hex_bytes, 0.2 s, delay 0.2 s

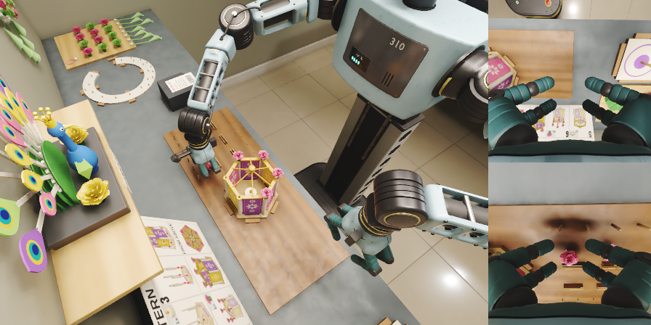R -133 754 486, 0 100 0, -53 0 85, 37, tips 19 -26 111, 19 27 111, -19 26 111, -19 -26 111. L 225 579 175, -1 100 0, 53 0 -85, 36, tips 19 26 110, 19 -26 111, -19 -26 110, -19 26 110. Base. Camera 789, 0 83 56, 100 0 0

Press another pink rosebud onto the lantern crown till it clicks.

7E77F688B800800800AC9800800800800800800800800800800800800800800800800800800AD6800800800800800800800800800800800800800800800
